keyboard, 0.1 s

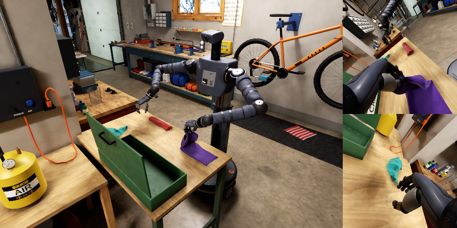R -262 782 1545, -10 99 -4, -93 -11 -35, 37, tips 15 21 124, 21 73 125, 4 73 125, -13 73 122, -27 76 109. L 114 783 1217, -17 97 19, 66 26 -71, 0, tips 15 -47 122, 22 -56 126, 4 -53 125, -13 -49 122, -28 -51 109. Base. Camera 926, -1 46 89, 100 2 0

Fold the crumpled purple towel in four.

L> d3 s2
